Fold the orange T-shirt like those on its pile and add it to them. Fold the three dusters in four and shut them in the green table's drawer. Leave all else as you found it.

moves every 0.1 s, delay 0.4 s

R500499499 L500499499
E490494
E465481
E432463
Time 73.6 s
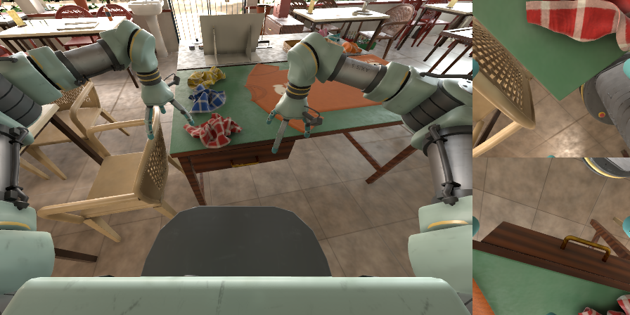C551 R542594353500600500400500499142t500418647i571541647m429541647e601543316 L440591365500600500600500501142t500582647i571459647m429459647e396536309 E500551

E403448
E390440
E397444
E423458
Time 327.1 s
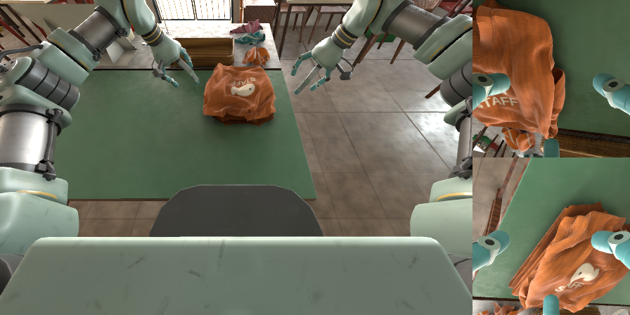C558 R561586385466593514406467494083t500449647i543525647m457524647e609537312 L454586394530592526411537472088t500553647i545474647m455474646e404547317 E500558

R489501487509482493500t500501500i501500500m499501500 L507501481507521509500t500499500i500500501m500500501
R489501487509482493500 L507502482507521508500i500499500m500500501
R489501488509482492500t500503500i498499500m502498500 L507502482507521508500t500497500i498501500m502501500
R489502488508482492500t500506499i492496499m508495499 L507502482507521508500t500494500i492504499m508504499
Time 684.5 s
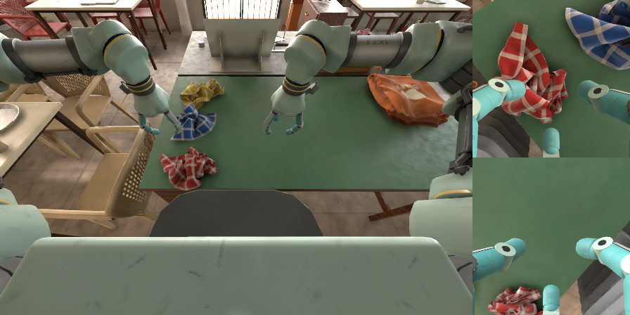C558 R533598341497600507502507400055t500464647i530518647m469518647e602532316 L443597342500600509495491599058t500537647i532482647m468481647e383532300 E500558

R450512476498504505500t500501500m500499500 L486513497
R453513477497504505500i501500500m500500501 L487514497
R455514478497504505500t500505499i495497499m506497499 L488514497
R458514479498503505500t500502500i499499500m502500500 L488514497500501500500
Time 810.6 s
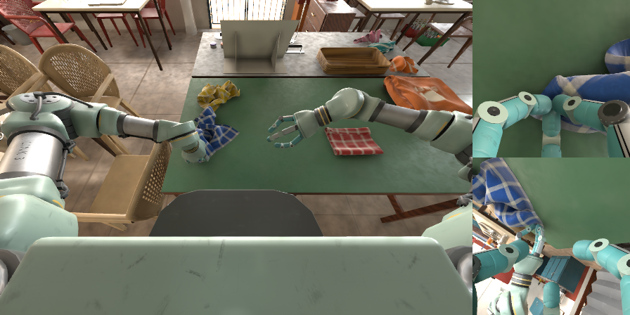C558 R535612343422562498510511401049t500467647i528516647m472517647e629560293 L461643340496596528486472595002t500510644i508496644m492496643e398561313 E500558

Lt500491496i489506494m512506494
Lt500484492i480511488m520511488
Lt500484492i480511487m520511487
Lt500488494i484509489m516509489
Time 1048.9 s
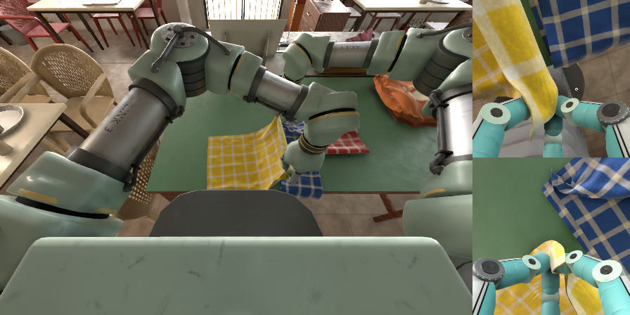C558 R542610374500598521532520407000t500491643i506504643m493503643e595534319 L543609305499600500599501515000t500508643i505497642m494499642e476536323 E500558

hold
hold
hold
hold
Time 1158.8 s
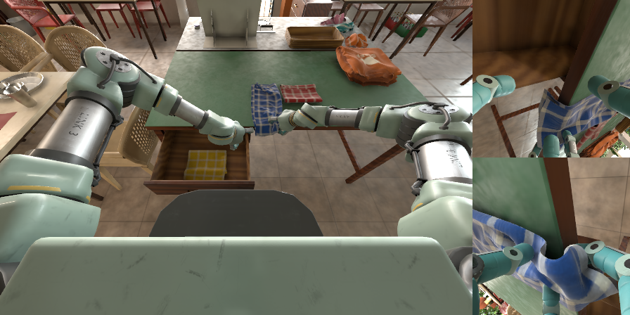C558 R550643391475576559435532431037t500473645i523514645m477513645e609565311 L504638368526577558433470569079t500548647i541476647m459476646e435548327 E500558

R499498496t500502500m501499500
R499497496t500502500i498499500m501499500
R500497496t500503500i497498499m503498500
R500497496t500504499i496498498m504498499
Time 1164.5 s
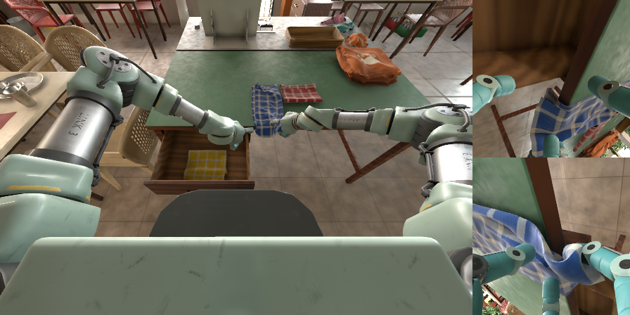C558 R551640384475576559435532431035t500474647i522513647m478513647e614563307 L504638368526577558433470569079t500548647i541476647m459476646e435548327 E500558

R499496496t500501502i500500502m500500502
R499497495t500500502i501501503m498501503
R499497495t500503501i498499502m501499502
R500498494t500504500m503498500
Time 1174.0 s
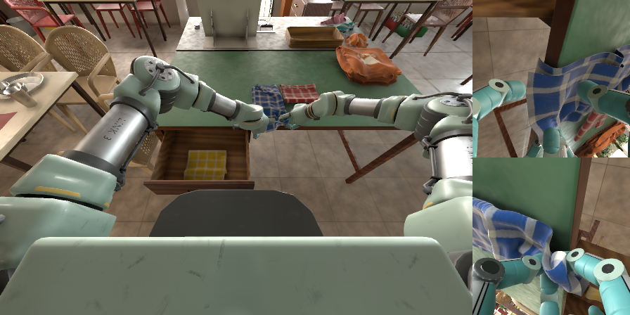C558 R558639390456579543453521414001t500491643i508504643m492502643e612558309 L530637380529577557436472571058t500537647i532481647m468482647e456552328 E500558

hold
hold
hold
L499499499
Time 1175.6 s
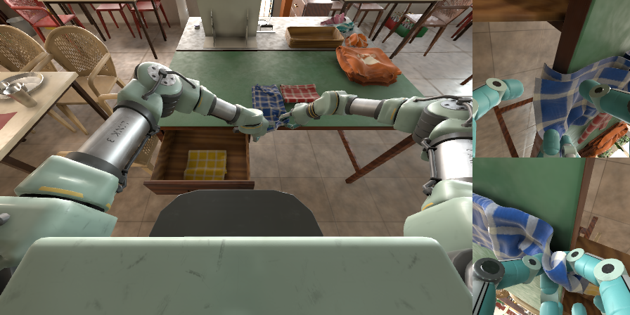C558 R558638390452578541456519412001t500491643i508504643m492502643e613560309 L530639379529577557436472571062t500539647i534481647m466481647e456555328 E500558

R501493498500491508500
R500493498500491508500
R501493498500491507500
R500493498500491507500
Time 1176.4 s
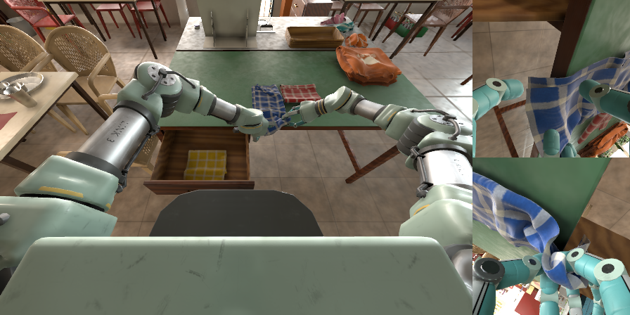C558 R558635389433568528472512405001t500491643i508504643m492502643e612569307 L530639379529577557436472571062t500539647i534481647m466481647e456555328 E500558

R499497498
hold
hold
hold
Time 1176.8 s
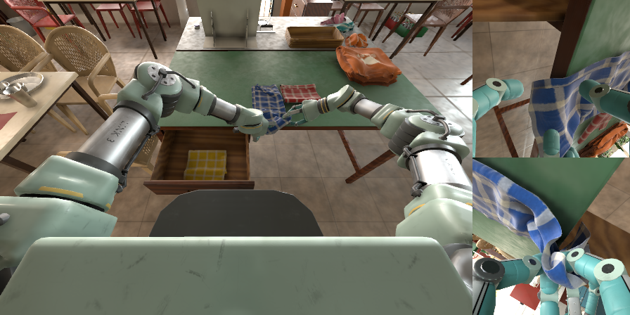C558 R558633389427564523479511403001t500491643i508504643m492502643e609571309 L530639379529577557436472571062t500539647i534481647m466481647e456555328 E500558

hold
hold
hold
hold
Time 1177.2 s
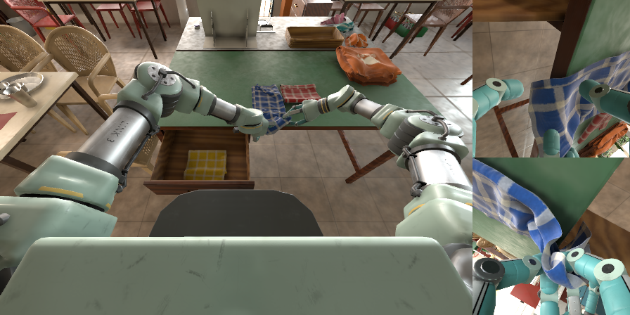C558 R558633389427564523479510403001t500491643i508504643m492502643e609572309 L530639379529577557436472571062t500539647i534481647m466481647e456555328 E500558

L497498495
R499497498 L494497492e498498501
R499495497 L490495487e492494501
R500493496 L488494484e488493501
R500490496 L488492483e486495501
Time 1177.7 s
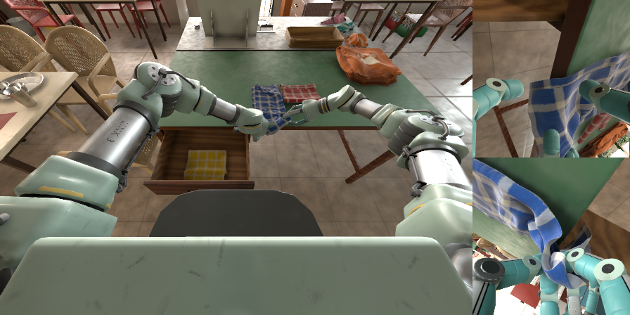C558 R558633389427564523479510403001t500491643i508504643m492502643e609572309 L530639379529577557436472571062t500539647i534481647m466481647e456555328 E500558

R499490495 L488493484e486499501
R499489494 L490494486e485502500
R499488494 L492494490e487502500
R499485494 L493494492
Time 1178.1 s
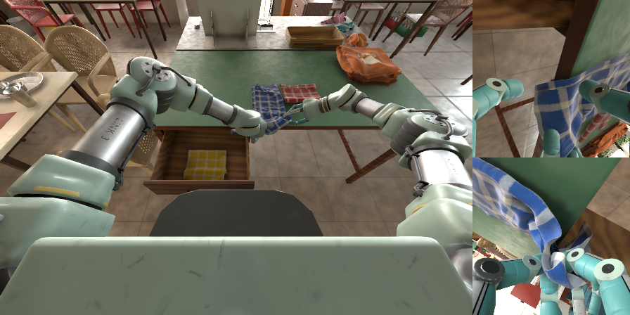C558 R559632389427564523479511403001t500491643i508504643m492502643e610571308 L527638375529577557436472571062t500539647i534481647m466481647e454553328 E500558

R499486493 L495496493
R499483493 L495495494
R500482493 L496494495
R499480492 L496495495
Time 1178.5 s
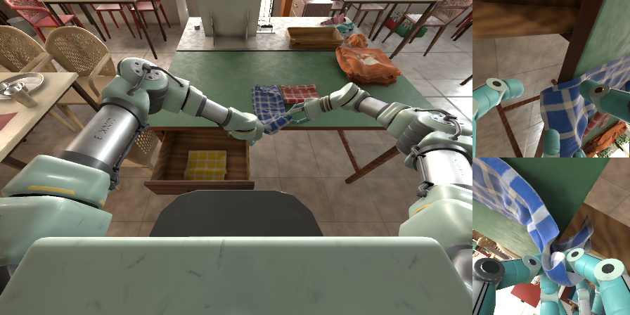C558 R559630388427564523479511403001t500491643i508504643m492502643e612569307 L524637371529577557436472571062t500539647i534481647m466481647e449553328 E500558

R498479491 L497495496
R499477491 L497496497
R498477491 L498496497
R499479492 L498497497
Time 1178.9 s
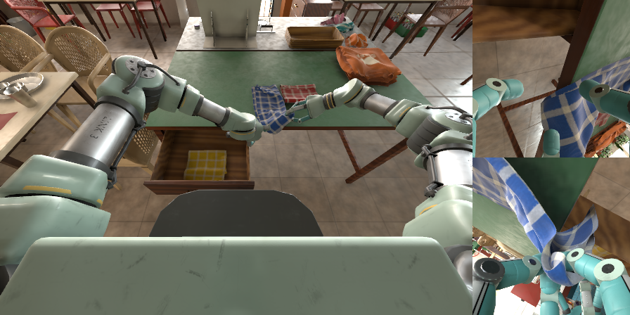C558 R559624386427564523479511403001t500491643i508504643m492502643e615566305 L523636370529577557436472571062t500539647i534481647m466481647e447552328 E500558

R499483492
R499488495
R499493497 L499498499
hold
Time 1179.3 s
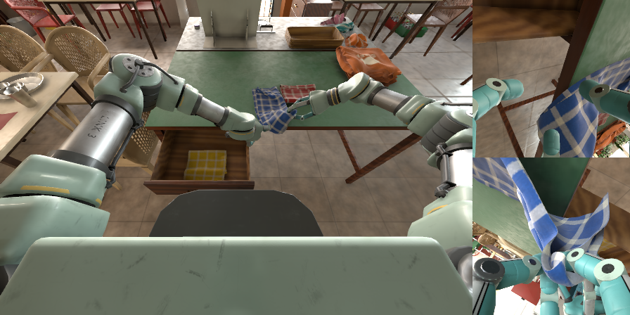C558 R559617383427564523478511403001t500491643i508504643m492502643e619562303 L522635369529577557436472571062t500539647i534481647m466481647e446551328 E500558

hold
hold
hold
hold
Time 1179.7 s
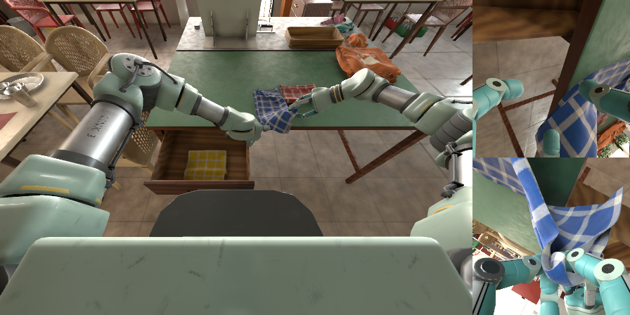C558 R559615382427564523478511403001t500491643i508504643m492502643e620560302 L522635369529577557436472571062t500539647i534481647m466481647e446551328 E500558

hold
hold
hold
hold
hold
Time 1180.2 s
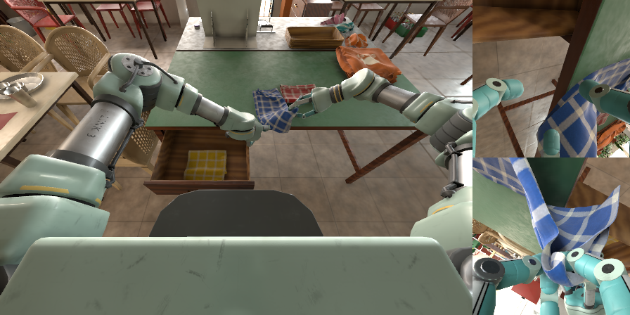C558 R559615382427564523479511403001t500491643i508504643m492502643e620560302 L522634369529577557436472571062t500539647i534481647m466481647e446551328 E500558

hold
R498498497 L499498495
R498497496 L499498490i499500500m501500500
R497497494 L500498484
R495497493 L501498479
R493497491 L503498476
R491497490 L503498475t500499500e507500500
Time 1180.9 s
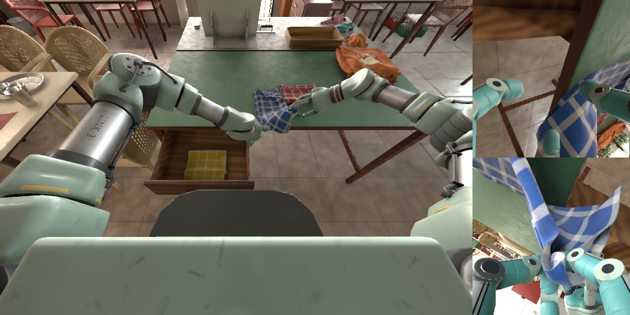C558 R559615382427564523479510403001t500491643i508504643m492502643e620560302 L522634368529577557436472571062t500539647i534481647m466481647e446551328 E500558

R490497490 L504498475e509498500
R490497489 L504498476e512494500
R488497489 L506497476501500503500e519491500
R487497488 L506497477502500506500e528488498
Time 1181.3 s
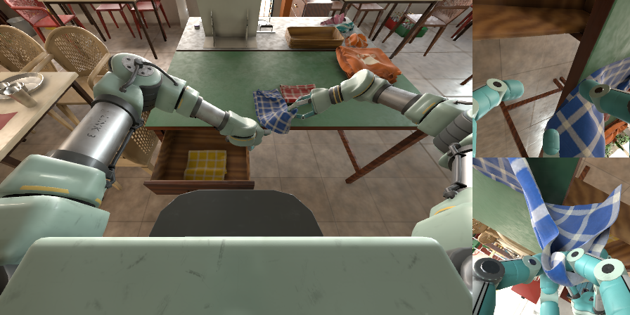C558 R557614380427564523479511403001t500491643i508504643m492502643e621560301 L523634362529577557436472571061t500539647i533481647m467481647e446551328 E500558

R485497487 L507497477504500510500
R484497486 L508498478505499512500
R482497486 L510498478505499513500
R480497485 L511498479505499513500
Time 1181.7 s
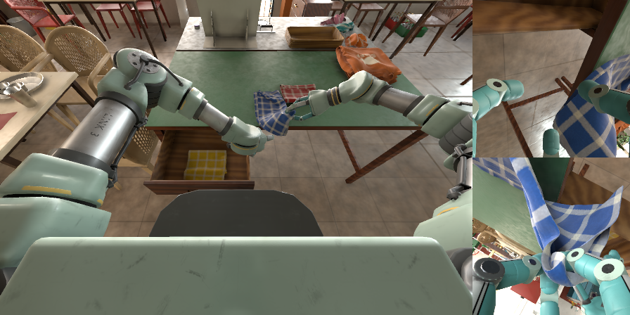C558 R554614377427564523479511403001t500491643i508504643m492502643e623559299 L525634355528577557436470571061t500538647i533481647m467481647e450549328 E500558

R478497484 L511497480505499513500e544496489
R477498483 L511497481505499513500e539502489
R479498485 L510498483505499511500
R482498488 L509498486504499509500
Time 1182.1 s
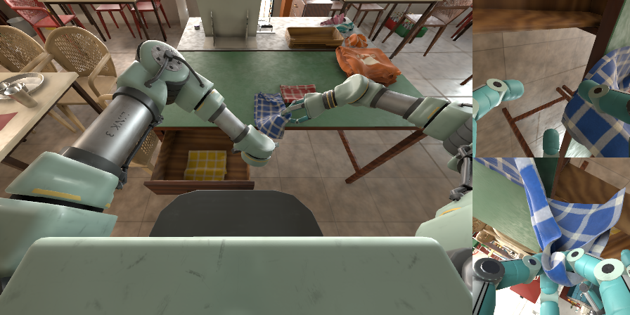C558 R549614373427564523478511403001t500491643i508504643m492502643e624559298 L528634348518577561440459569061t500538647i533481647m467481647e462545327 E500558

R488498492 L505498491
L502498495
hold
hold
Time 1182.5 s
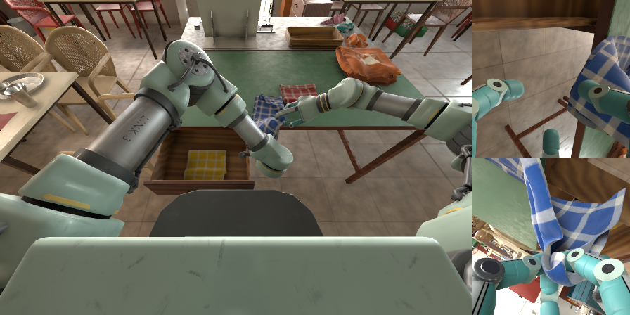C558 R543613369427564523478511403001t500491643i508504643m492502643e624558298 L531633342507575565446448566061t500538647i533481647m467481647e476543324 E500558

hold
hold
hold
hold
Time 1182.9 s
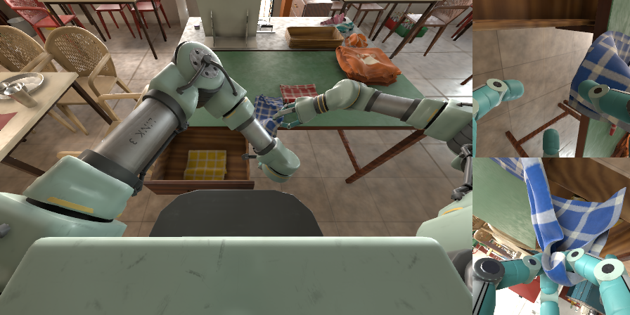C558 R541613367427564523479511403001t500491643i508504643m492502643e624557298 L532633341504575566448445565061t500538647i533481647m467481647e480543322 E500558

hold
hold
hold
hold
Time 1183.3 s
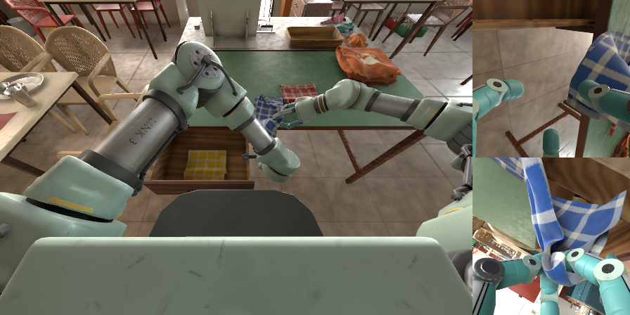C558 R541613367427564523479511403001t500491643i508504643m492502643e624557298 L532633341504575566448445565061t500538647i533481647m467481647e481543322 E500558

hold
hold
L503499500500499501500t500501500i501500500m499500500
L508500500500496501500t500504500i503499500m497498500
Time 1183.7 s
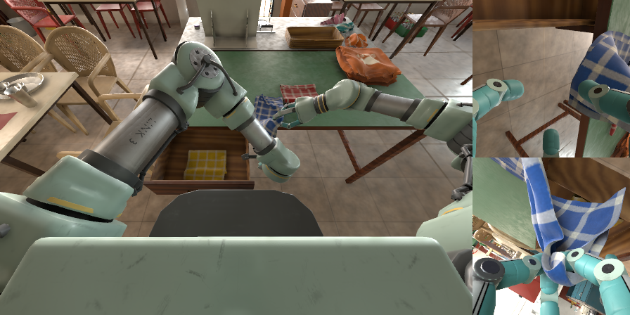C558 R541613367427564523479511403001t500491643i508504643m492502643e624557298 L532633341504575566448445565061t500538647i533481647m467481647e481543322 E500558

L514500502500493503500
L516501504500490503500i503498500
L515501507500488502500t500502500m498499500e519516492
L511502509501486500500t500502500i502499500m498499500e512522494
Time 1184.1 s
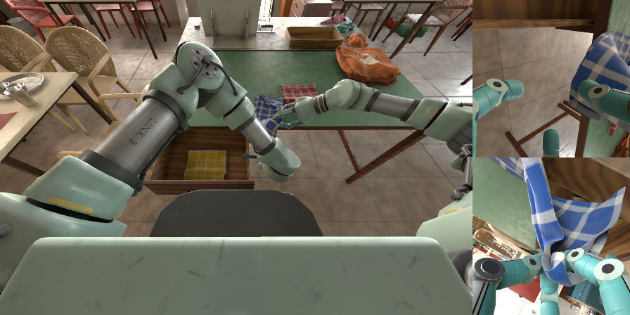C558 R541613367427564523479511403001t500491643i508504643m492502643e624557298 L533633341503575566448445565061t500538647i534481647m466481647e481543322 E500558

L507502513502484498500e505529497
Re498498503 L504502516502482496500i501499500e501531498
L502502516502484496500e500525498
L500501514502487496500e501520498
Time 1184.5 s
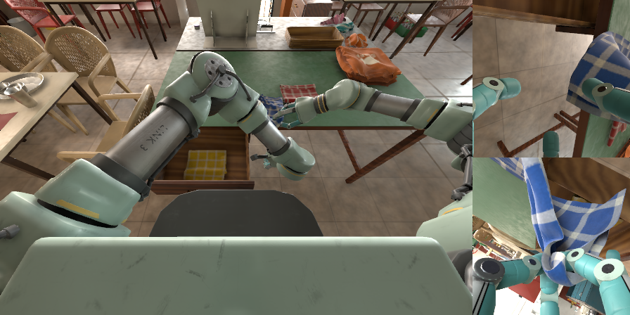C558 R541613367427564523479511403001t500491643i508504643m492502643e624557298 L537634343493575566442443559068t500542647i536479647m464479647e487546319 E500558

L499500509
L499499504501496499500
hold
L499499499
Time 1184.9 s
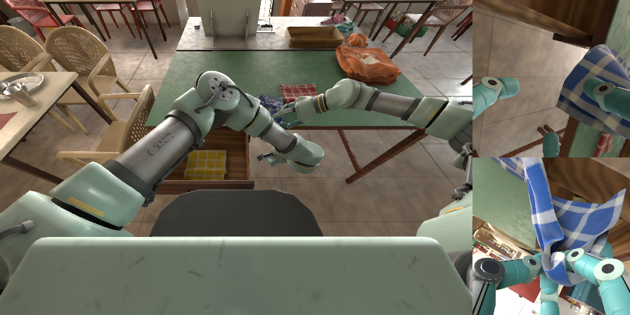C558 R541613367427564523479511403001t500491643i508504643m492502643e624556299 L539635348484574565431444546070t500543647i537478647m463478647e488554318 E500558

hold
hold
hold
L499498501
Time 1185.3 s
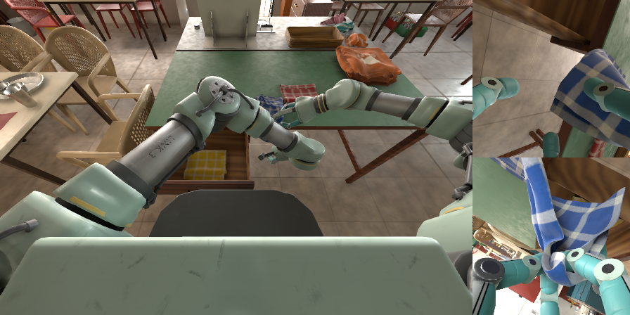C558 R541613367427564523479511403001t500491643i508504643m492502643e624556299 L539635350481574565428445542070t500543647i537478647m463478647e489556318 E500558

L499498504
L498499508
L497499511
L496499512
L495499512
L495499511
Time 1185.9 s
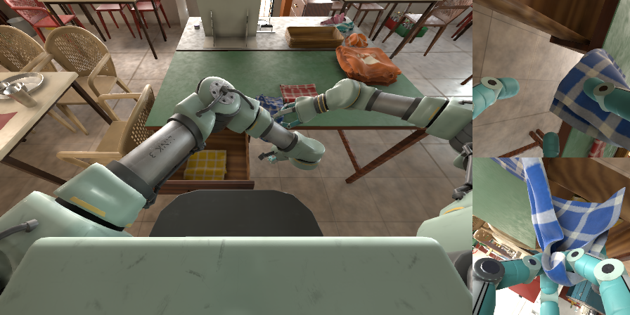C558 R541613367427564523479511403001t500491643i508504643m492502643e624556299 L539635351481573565428445542070t500543647i537478647m463478647e489557318 E500558

L494499511
L494499510
L492498509t500499500i498501500m501501500
L491498508i499501500
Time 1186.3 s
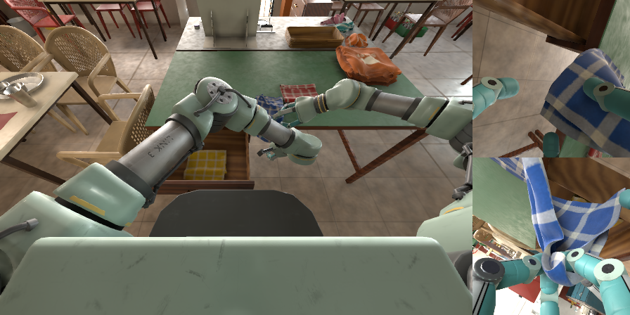C558 R541613367427564523479511403001t500491643i508504643m492502643e624556299 L538635355481573565428445542070t500543647i537478647m463478647e487557319 E500558

L490498508
L488498508t500495499i495503499m506503499
L488498507t500499500i499501500m501501500
L489499505t500499500
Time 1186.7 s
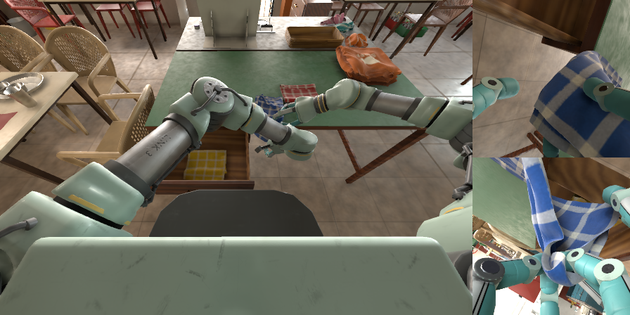C558 R541613367427564523479511403001t500491643i508504643m492502643e624556299 L536635358481574565428445542070t500543647i537478647m463478647e485558320 E500558

L491499503
L493499502
hold
hold
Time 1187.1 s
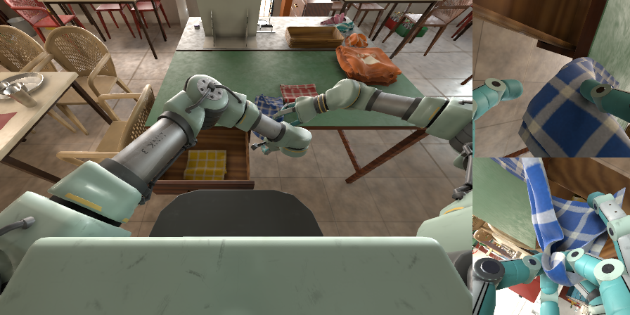C558 R541613367427564523479511403001t500491643i508504643m492502643e624556299 L533635361481573565428445542063t500540647i534480647m466480646e482557321 E500558

hold
Li499500500m501500500
Lt500494499i492504498m507504498
L499498499t500498500i498501500m502501500
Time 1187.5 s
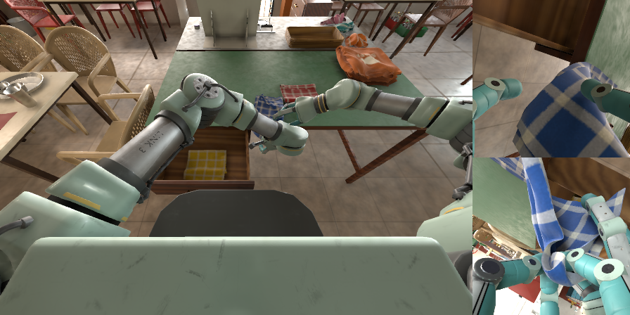C558 R541613367427564523479511403001t500491643i508504643m492502643e624556299 L531635362481573565428445542065t500541647i535480647m465480647e480557322 E500558

Lt500492499i491506498m509505498
Lt500498501i500500501m501500501
Lt500495499i494503499m506503499
Lt500498500i500500501m500500501
Lt500494498i493504498m507504498
Lt500498501i499501501m501501501
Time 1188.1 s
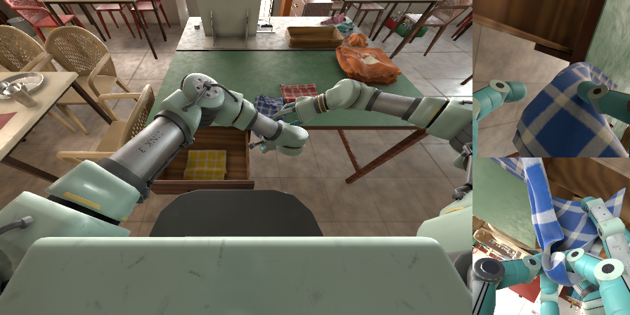C558 R541613367427564523479511403001t500491643i508504643m492502643e624556299 L531635362481573565428445542052t500535646i529483646m470483646e480557322 E500558

Lt500496499i493504498m506504498
Lt500486496i483510493m517510493
L500498499t500497499i496502499m504502499
Lt500501502i504498503m497498503
Lt500501501i501499502m499499502
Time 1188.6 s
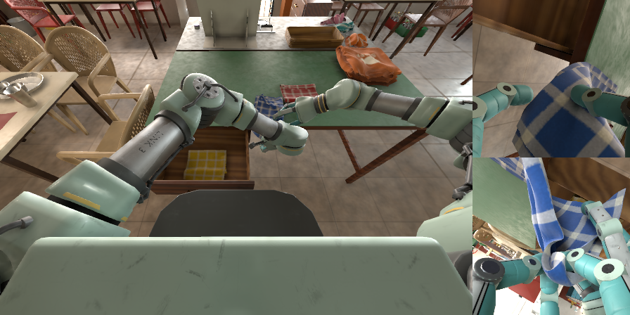C558 R541613367427564523479511403001t500491643i508504643m492502643e624556299 L531635362481573565428445542043t500530646i525486646m475485646e480557322 E500558

Lt500493498i492505497m508505497
Lt500484494i480512490m520511490
Lt500482492i478513486m522513487
L499498498t500480490i477513483m523513484
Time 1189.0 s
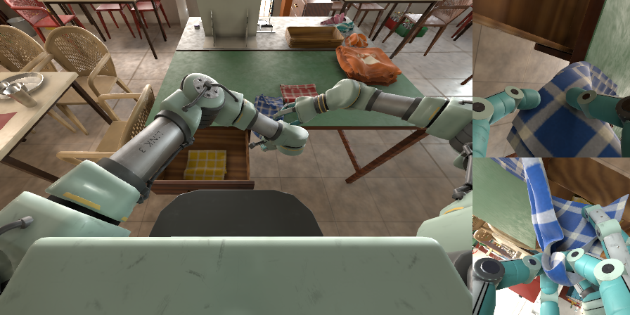C558 R541613367427564523479511403001t500491643i508504643m492502643e624556299 L531635362481573565428445542032t500526646i520488645m480488645e480557322 E500558

Lt500489495i484508490m516508491
Lt500487493i480509487m519509487
L499498499t500487493m519509487
Lt500482490i476511482m523512483
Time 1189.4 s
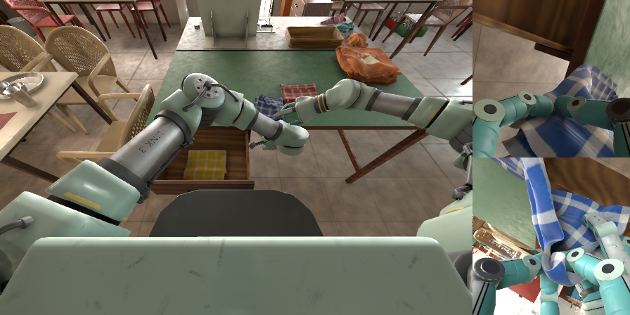C558 R541613367427564523479511403001t500491643i508504643m492502643e624556299 L531635362481573565428445542002t500511640i507498639m492497639e480557322 E500558

Lt500481489i475512481m525512482
L499498499t500480488i474512479m525513480
Lt500480487i473513478m526513479
Lt500479486m527514478
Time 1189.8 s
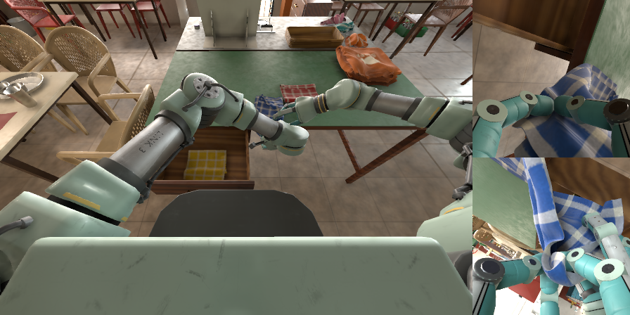C558 R541613367427564523479511403001t500491643i508504643m492502643e624556299 L531635362481573565428445542001t500510642i507498641m493498640e480557322 E500558

L499498499i473514477
hold
L500498499m527514477
hold
hold
L499498499
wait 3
